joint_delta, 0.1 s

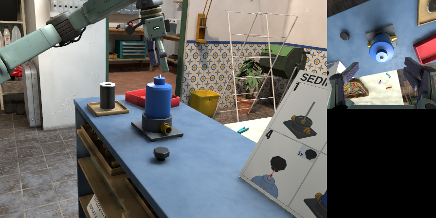R joints -15 112 67 86 -101 -103 -45, 692 -293 217, 21 -13 -97, 53 85 0, 108. Torso joints 580. Base. Camera 77 -919 371, 68 66 -32, 71 -70 7

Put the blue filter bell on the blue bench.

R488482516534509523486500 B500500500
